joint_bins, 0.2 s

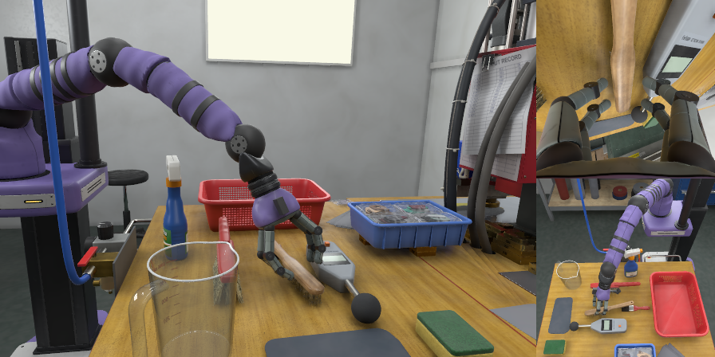R joints -60 68 2 55 -7 29 -36, 447 667 49, 26 39 -88, -25 91 33, 47, tips 18 -32 147, 18 31 147, -18 31 147, -18 -31 147. Torso joints 519. Camera 1083 500 359, -96 16 -22, 15 99 2

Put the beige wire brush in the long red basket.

124 122 128 145 124 118 125 98 128 128 128 128 128 128 128 128 128 128 128 128 128
